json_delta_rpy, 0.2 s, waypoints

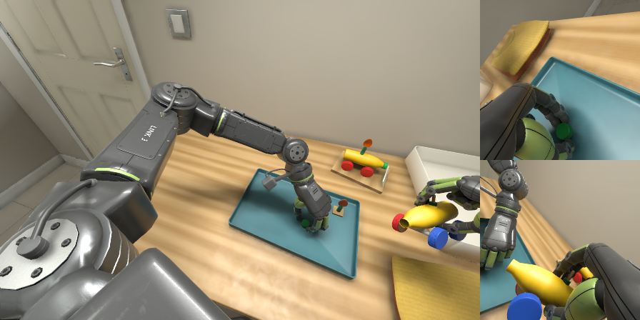R 493 -125 993, 2 31 -95, 57 77 27, 34, tips 15 21 124, 24 71 125, 6 70 125, -10 42 56, -22 41 51. L 432 80 820, 0 1 -100, 18 98 1, 24, tips 15 -27 124, 23 -65 126, 6 -67 125, -10 -41 66, -21 -39 60. Base. Camera 88 50 1348, 57 44 -69, 61 -79 0

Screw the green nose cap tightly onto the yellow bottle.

{"right": {"position": {"x": -11.9, "y": -9.9, "z": -2.0}, "rotation": {"roll": 7.3, "pitch": 14.0, "yaw": -5.1}, "grip": 0.20, "thumb": {"thumb_x": 2.9, "thumb_y": 28.8, "thumb_z": -8.9}, "index": {"index_x": -1.3, "index_y": -14.3, "index_z": -3.1}, "middle": {"middle_x": -0.5, "middle_y": -13.7, "middle_z": -4.4}, "ring": {"ring_x": -0.1, "ring_y": 0.2, "ring_z": -0.1}, "little": {"little_x": 0.6, "little_y": -0.4, "little_z": 0.3}}, "left": {"position": {"x": 0.0, "y": 0.2, "z": -0.3}, "grip": 0.16, "thumb": {"thumb_x": 0.0, "thumb_y": -4.0, "thumb_z": 0.0}, "index": {"index_x": 0.0, "index_y": 6.0, "index_z": 0.0}, "middle": {"middle_x": 0.0, "middle_y": 5.0, "middle_z": 0.0}, "ring": {"ring_x": -0.1, "ring_y": 0.3, "ring_z": -0.7}, "little": {"little_x": 0.2, "little_y": 0.0, "little_z": 0.1}}, "base": {"forward": 0.0, "left": 0.1, "turn_left": 0.0}}
